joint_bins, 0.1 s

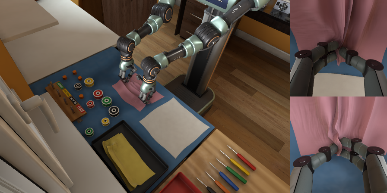R joints 39 -14 48 -9 -88 9, 602 -99 17, 0 3 -100, 100 0 0, 3, tips 0 -10 144, 12 11 146, -12 9 145. L joints 47 -14 35 -10 -82 12, 621 89 16, 0 0 -100, -100 0 0, 1, tips 0 9 144, 12 -8 146, -12 -9 145. Torso joints 706. Base. Camera 1109 530 837, -46 -44 -77, -73 68 5

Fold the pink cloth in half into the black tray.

128 128 128 128 128 128 18 128 125 128 128 130 129 128 130 128 128 128 128 128 128 128 0 128 121 125 128 133 126 128 133 126 128 128 128 128
